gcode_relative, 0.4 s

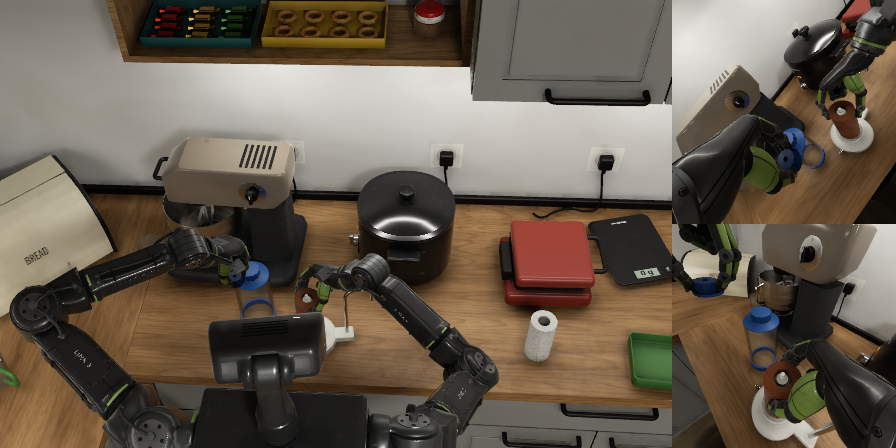R 502 23 151, -25 44 -86, 87 49 0, 50, tips 15 15 125, 24 79 125, 6 80 125, -10 40 61, -21 40 56. L 480 174 265, 0 0 -100, -93 37 0, 26, tips 15 -26 124, 24 -64 125, 7 -68 126, -10 -43 56, -22 -42 51. Camera -603 -194 1637, 67 9 -74, 8 -100 -4

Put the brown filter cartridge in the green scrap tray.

T1 G91 G1 X-0.2 Y0.3 Z41.5 A0.0 B0.0 C0.0 S34.9
T1 M100 (thumb) -1.0 -3.6 1.2
T1 M100 (index) 0.0 2.6 0.1
T1 M100 (middle) -0.5 2.4 0.5
T1 M100 (ring) 0.1 0.0 -1.7
T1 M100 (little) -0.8 0.4 -2.7
T2 G91 G1 X0.0 Y0.0 Z0.0 A0.0 B0.0 C0.0 S11.0
T2 M100 (index) 0.1 -1.0 1.0
